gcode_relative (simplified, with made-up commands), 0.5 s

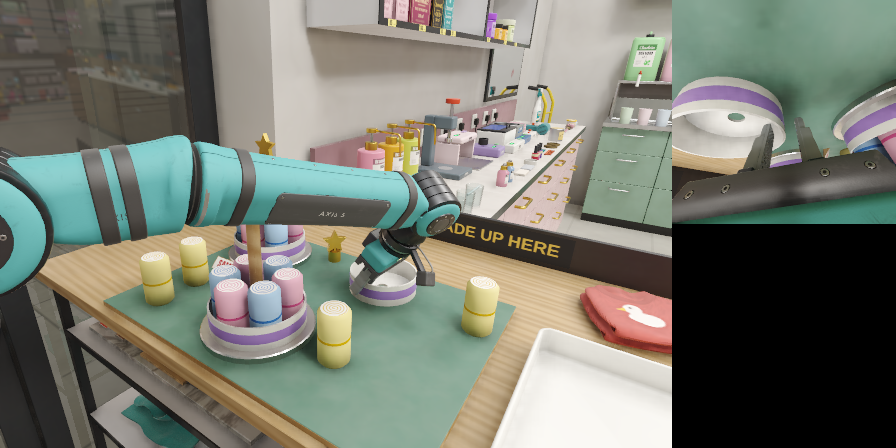R 827 79 52, -14 52 -85, -97 -26 0, 30. Camera 384 -461 446, 53 76 -36, 82 -57 1

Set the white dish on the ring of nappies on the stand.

G91 G1 X-0.4 Y0.0 Z-4.9 A0.0 B0.0 C0.0 S0.3
